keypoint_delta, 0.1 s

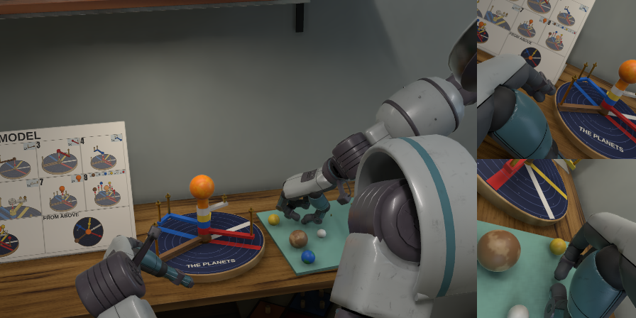R 143 732 1283, 5 95 31, -93 -7 36, 0, tips 25 42 133, 27 70 134, 8 50 80. L -164 654 978, 52 61 60, 72 5 -69, 119, tips 21 14 152, 30 -130 154, 6 -130 155. Base. Camera 757, -1 40 92, 100 2 0

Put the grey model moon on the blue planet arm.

R502507506498505484499505486t499500499i500500500m500500501 L500500500t500500500i500500500m500500500 B500500500
